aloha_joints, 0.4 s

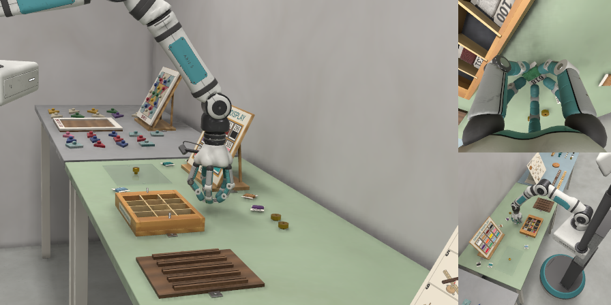R joints -13 65 79 0 36 6, 654 135 903, 0 0 -100, 99 12 0, 36, tips 0 -28 145, 22 -7 146, 14 21 146, -14 20 146, -24 -7 146. Torso joints 878. Base. Camera 628 -1532 1394, 4 98 -21, 100 -3 6
[-0.222, 1.132, 1.378, 0.001, 0.629, 0.098, 0.23, 0.000, -0.028, 0.145, 0.022, -0.007, 0.146, 0.014, 0.021, 0.146, -0.014, 0.020, 0.146, -0.024, -0.007, 0.146, 0.878, 0.000, 0.000, 0.000]

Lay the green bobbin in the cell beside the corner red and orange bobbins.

[-0.199, 0.892, 1.789, -0.001, 0.457, -0.023, 0.11, 0.000, -0.026, 0.144, 0.014, -0.005, 0.143, 0.011, 0.017, 0.144, -0.012, 0.016, 0.144, -0.017, -0.006, 0.143, 0.878, 0.000, 0.000, 0.000]
